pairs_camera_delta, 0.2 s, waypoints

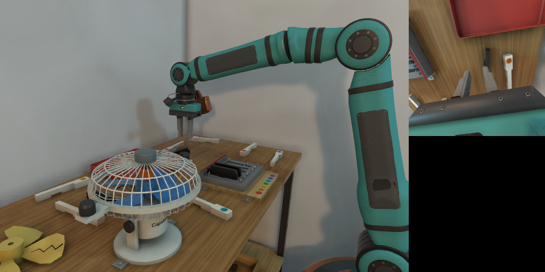R -73 -5 1047, -2 96 26, -90 -13 42, 28. Camera 373, 2 -96 -27

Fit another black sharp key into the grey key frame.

position x=-17 y=+8 z=+27 rotation rx=+0.0 ry=+10.0 rz=+3.1
